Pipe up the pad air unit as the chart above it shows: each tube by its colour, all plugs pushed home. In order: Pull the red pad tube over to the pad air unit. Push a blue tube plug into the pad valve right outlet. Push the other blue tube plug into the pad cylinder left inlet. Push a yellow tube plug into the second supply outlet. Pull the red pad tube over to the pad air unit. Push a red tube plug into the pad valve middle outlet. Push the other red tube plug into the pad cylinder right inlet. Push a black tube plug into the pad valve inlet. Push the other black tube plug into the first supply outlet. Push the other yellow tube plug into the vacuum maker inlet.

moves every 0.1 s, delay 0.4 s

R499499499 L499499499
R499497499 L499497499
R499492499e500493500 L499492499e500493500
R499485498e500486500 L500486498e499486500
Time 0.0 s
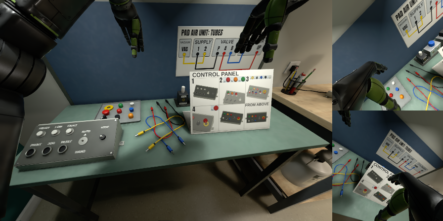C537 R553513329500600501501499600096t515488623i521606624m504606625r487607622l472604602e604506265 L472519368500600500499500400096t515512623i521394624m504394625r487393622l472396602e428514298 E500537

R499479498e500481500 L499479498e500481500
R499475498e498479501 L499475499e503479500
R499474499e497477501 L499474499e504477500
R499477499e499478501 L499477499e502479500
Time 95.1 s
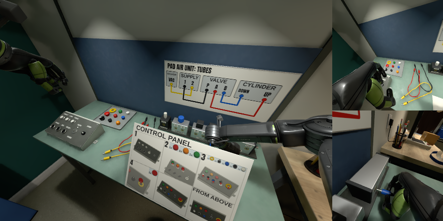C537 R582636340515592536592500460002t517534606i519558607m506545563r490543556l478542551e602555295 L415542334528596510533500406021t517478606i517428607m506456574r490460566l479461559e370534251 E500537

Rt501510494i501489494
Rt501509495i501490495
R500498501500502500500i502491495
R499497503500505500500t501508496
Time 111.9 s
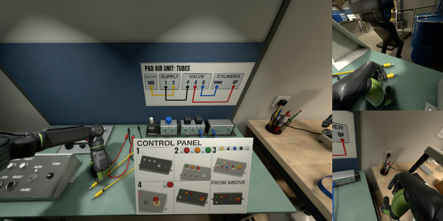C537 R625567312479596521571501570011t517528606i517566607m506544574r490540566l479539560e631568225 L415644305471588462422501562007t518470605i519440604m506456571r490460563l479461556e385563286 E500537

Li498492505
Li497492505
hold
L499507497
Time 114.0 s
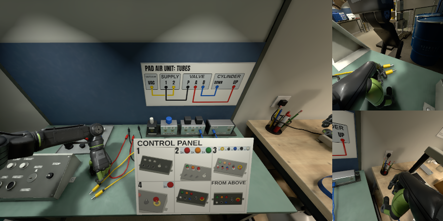C537 R625567312479596521571501570011t517528606i517566607m506544574r490540566l479539560e631568225 L416642305470588462422500562015t517474607i517432608m506457574r490460566l478461560e384562285 E500537

L511501495
L505500497500501500500
hold
hold
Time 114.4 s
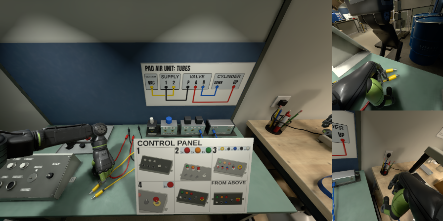C537 R625567312479596521571501570011t517528606i517566607m506544574r490540566l479539560e631568225 L421640303468588464425499566015t517474607i517432608m506457574r490460566l478461560e385561286 E500537

L499499499
hold
L499502500500498499500
L498505500500497499500
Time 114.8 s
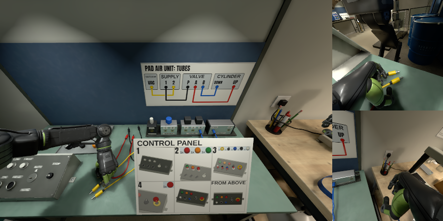C537 R625567312479596521571501570011t517528606i517566607m506544574r490540566l479539560e631568225 L424640302466587465426499568015t517474607i517432608m506457574r490460566l478461560e386562288 E500537

L497508499500498499500e501501501
L497509499500499499500
L498507500
L499505499
hold
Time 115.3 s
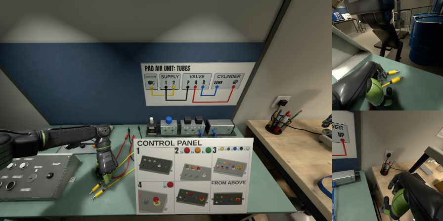C537 R625567312479596521571501570011t517528606i517566607m506544574r490540566l479539560e631568225 L424642302468588464425500566015t517474607i517432608m506457574r490460566l478461560e386563287 E500537

hold
hold
L497500501
L495500503r499499501
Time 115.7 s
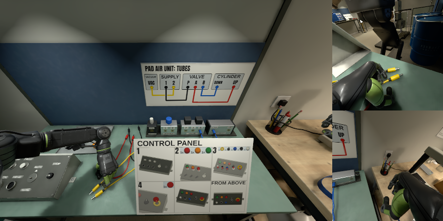C537 R625567312479596521571501570011t517528606i517566607m506544574r490540566l479539560e631569225 L424645302469588463424500565015t517474607i517432608m506457574r490460566l478461560e386564288 E500537

L492499505
L490499507
L491499506
L494499504
L496500502
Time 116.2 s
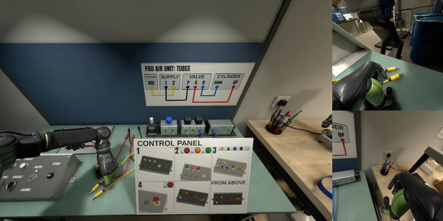C537 R625567312479596521571501570011t517528606i517566607m506544574r490540566l479539560e631569225 L423645303469588464424500565015t517474607i517432608m506457574r490460566l478461560e387564288 E500537

hold
Lr501500500
hold
Lr501501499
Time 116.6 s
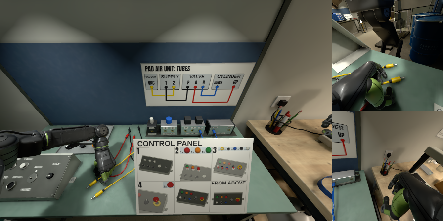C537 R625567312479596521571501570011t517528606i517566607m506544574r490540566l479539560e631569225 L419645306469588464424500565015t517474607i517432608m506457574r490459567l478461560e387564288 E500537

L499499498500503500500
L498499496500506500500
L496499493500510500500
L494499491500512500500r499500500
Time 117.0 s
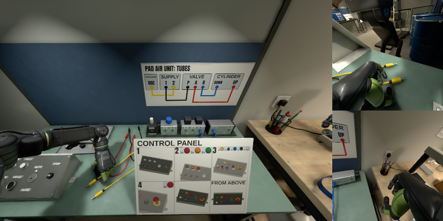C537 R625567312479596521571501570011t517528606i517566607m506544574r490540566l479539560e631569225 L419645306469588464424500565015t517474607i517432608m506457574r490459566l478461560e387564288 E500537

L493500492500508500500
L493501494
L495502496
L497502497
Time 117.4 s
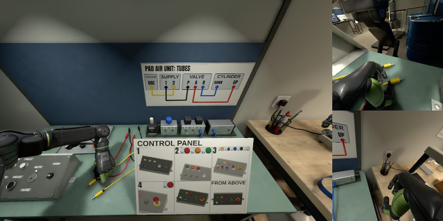C537 R625567312479596521571501570011t517528606i517566607m506544574r490540566l479539560e631569225 L418645305466588467430500572015t517474607i517432608m506457574r491460566l478461560e387564289 E500537

Lr500499501
hold
hold
hold
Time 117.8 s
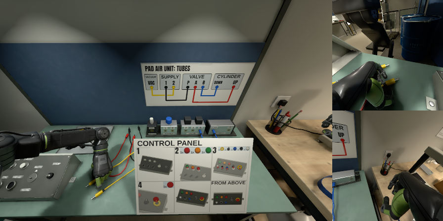C537 R625567312479596521571501570011t517528606i517566607m506544574r490540566l479539560e631569225 L416646303464588469436500577015t517474607i517432608m506457574r490460565l478461560e386564288 E500537

Ll501501499
Lt500495500i501506500l501500500
L498500498
L497500498i501506500
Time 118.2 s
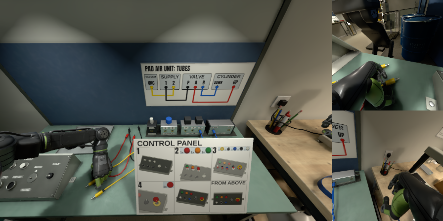C537 R625567312479596521571501570011t517528606i517566607m506544574r490540566l479539560e631569225 L415646302464588469435500576015t517474607i517432608m506457574r490460566l478461560e386564287 E500537

Lt500498500i501506500
Li500506500
Lt500498500i500506500
Li500500499
